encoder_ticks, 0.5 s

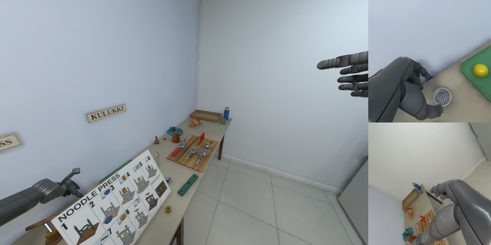R joints 33 131 18 126 -88 57 -29, 353 -297 695, 87 45 -21, 43 -89 -15, 96, tips 15 -12 123, 21 106 124, 4 106 125, -13 107 122, -28 104 102. L joints 60 69 -84 67 57 -31 78, 534 583 80, 27 -22 -94, -63 -78 0, 40, tips 15 -9 125, 15 -84 126, 6 -44 75, -10 -40 66, -22 -40 59. Torso joints 369. Base. Camera 84 3 697, 92 2 -40, 2 -100 0
2427,3536,2252,3485,1052,2702,1714,96,15,-12,123,21,106,124,4,106,125,-13,107,122,-28,104,102,2732,2828,1096,2806,2691,1694,2940,40,15,-9,125,15,-84,126,6,-44,75,-10,-40,66,-22,-40,59,369,0,0,2048

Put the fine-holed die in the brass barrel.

2427,3536,2253,3485,1052,2701,1715,96,15,-12,123,21,106,124,4,106,125,-13,107,122,-28,104,102,2707,2796,1096,2769,2672,1719,2960,40,16,-9,125,15,-84,126,6,-44,75,-10,-41,66,-22,-40,59,369,0,0,2048
